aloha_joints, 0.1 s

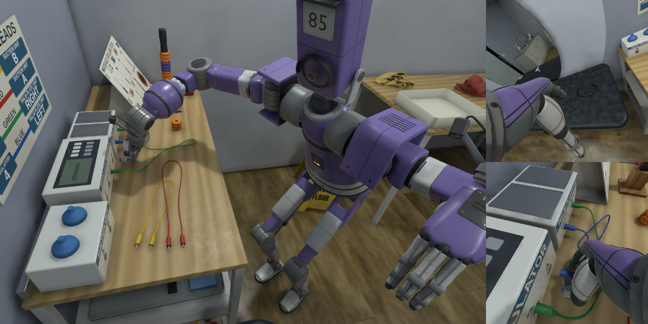R joints 111 75 -94 93 -118 74 -24, 533 -486 804, 54 16 -83, -43 -80 -43, 1, tips 17 35 105, 19 57 108, 7 45 63, -10 43 56. L joints 35 94 50 113 99 -103 26, 373 390 1165, 0 0 -100, -100 0 0, 96, tips 15 12 123, 21 -106 124, 4 -106 125, -13 -107 122. Torso joints 340. Base. Camera 728 386 1517, -52 -57 -64, -78 62 8
[0.612, 1.634, 0.866, 1.970, 1.724, -1.794, 0.459, 1.00, 0.015, 0.012, 0.123, 0.021, -0.106, 0.124, 0.004, -0.106, 0.125, -0.013, -0.107, 0.122, 1.934, 1.302, -1.636, 1.618, -2.061, 1.286, -0.423, 0.01, 0.017, 0.035, 0.105, 0.019, 0.057, 0.108, 0.007, 0.045, 0.063, -0.010, 0.043, 0.056, 0.340, 0.000, 0.000, 0.000]

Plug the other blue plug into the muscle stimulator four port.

[0.611, 1.634, 0.866, 1.970, 1.724, -1.793, 0.458, 1.00, 0.015, 0.012, 0.123, 0.021, -0.106, 0.124, 0.004, -0.106, 0.125, -0.013, -0.107, 0.122, 1.934, 1.292, -1.634, 1.596, -2.058, 1.282, -0.436, 0.00, 0.020, 0.054, 0.094, 0.023, 0.037, 0.094, 0.007, 0.045, 0.062, -0.010, 0.043, 0.056, 0.340, 0.000, 0.000, 0.000]
